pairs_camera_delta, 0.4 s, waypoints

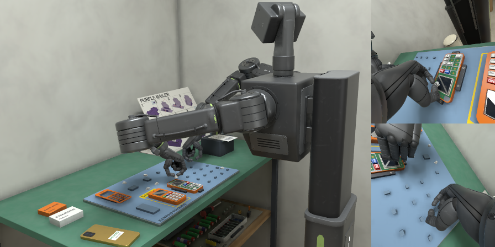R 37 152 1510, 29 95 12, -95 26 17, 2, tips 14 29 91, 15 51 92, 5 36 62, -8 34 55, -18 33 50. L -36 195 1369, 3 97 24, -94 11 -33, 0, tips 15 -30 90, 15 -47 92, 6 -37 59, -8 -35 52, -18 -34 47. Base. Camera 545, -3 -97 -23

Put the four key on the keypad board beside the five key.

R: position x=-75 y=-14 z=+112 rotation rx=+1.9 ry=-19.5 rz=+4.8 thumb thumb_x=+0 thumb_y=+0 thumb_z=+0 index index_x=+0 index_y=+0 index_z=+0 middle middle_x=+0 middle_y=+0 middle_z=+0 ring ring_x=+0 ring_y=+0 ring_z=+0 little little_x=+0 little_y=+0 little_z=+0 | L: position x=+35 y=+14 z=-37 rotation rx=+0.8 ry=+35.4 rz=+8.2 thumb thumb_x=+0 thumb_y=-2 thumb_z=-1 index index_x=+0 index_y=+2 index_z=-1 middle middle_x=+0 middle_y=+0 middle_z=+0 ring ring_x=+0 ring_y=+0 ring_z=+0 little little_x=+0 little_y=+0 little_z=+0 | base forward=+0 left=+0 turn_left=+0.0
